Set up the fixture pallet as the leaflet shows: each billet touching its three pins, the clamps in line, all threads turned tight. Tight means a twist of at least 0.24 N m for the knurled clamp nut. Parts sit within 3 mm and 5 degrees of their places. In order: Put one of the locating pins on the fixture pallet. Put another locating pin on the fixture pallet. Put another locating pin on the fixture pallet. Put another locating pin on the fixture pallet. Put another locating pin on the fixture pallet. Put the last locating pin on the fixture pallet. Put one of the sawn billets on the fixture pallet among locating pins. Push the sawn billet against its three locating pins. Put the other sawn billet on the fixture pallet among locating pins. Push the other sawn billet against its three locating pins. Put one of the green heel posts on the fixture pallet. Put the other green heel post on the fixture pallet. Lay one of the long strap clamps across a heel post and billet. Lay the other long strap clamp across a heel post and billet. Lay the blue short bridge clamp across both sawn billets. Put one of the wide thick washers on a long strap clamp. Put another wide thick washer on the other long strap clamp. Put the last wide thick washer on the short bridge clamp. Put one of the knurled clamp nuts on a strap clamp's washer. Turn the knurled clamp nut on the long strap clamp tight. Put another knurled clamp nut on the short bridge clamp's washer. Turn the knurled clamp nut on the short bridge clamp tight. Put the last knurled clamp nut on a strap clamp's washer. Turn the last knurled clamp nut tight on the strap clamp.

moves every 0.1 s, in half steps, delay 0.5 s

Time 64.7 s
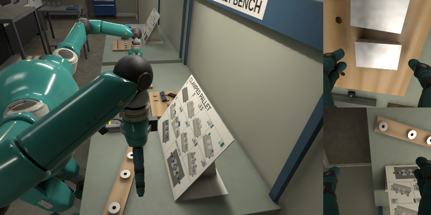C534 R486601337500600500484500599126t500425646i512574647m488574647e432572296 L463647573495600499597505522109t500564645i512437647m488438647e393578563

L500500500t500497500i500504500m500505500
Lt500496500i500504500m500505500
Lt500496500i500504500m500501500
Lt500496500i500504500
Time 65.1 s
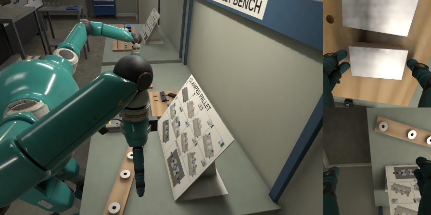C534 R486601337500600500484500599126t500425646i512574647m488574647e432572296 L463653573495600499597505522099t500560646i512442647m488445647e394579564

Lt500496500i500504500
Lt500496500i500499500
Li500503500m500504500
Lt500490500i500509500m500510500
